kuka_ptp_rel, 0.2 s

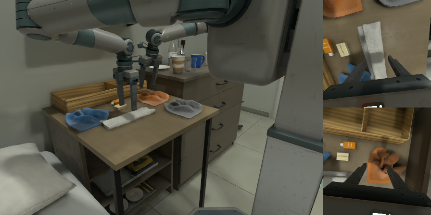R joints 85 32 -100 100 -111 74 -108, 663 -147 863, 24 0 -97, 0 -100 0, 81. L joints 85 26 -106 108 80 -74 -7, 540 85 831, 0 0 -100, -100 1 0, 84. Torso joints 715. Base. Camera -176 597 1160, 65 -67 -37, -72 -70 -1

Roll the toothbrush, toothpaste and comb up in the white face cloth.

L: PTP_REL {A1 -1.14, A2 -1.63, A3 -0.12, A4 -1.29, A5 -0.87, A6 0.29, A7 0.65}
